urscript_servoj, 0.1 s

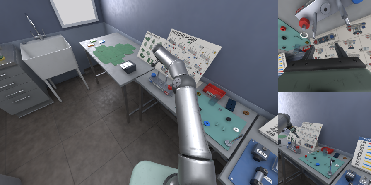R joints -7 68 38 36 -70 82 -87, 792 112 185, 30 -49 -82, 86 51 1, 70. Torso joints 576. Base. Camera 9 170 729, 65 17 -74, 25 -97 0
servoj([-0.1218, 1.1849, 0.6608, 0.6334, -1.2235, 1.4335, -1.5221])
rq_move(94)
set_torso([0.576])
set_base([0.000, 0.000, 0.0000])

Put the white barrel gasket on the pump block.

servoj([-0.0947, 1.2503, 0.6744, 0.4970, -1.1293, 1.5448, -1.4442])
set_base([0.000, 0.000, 0.0004])
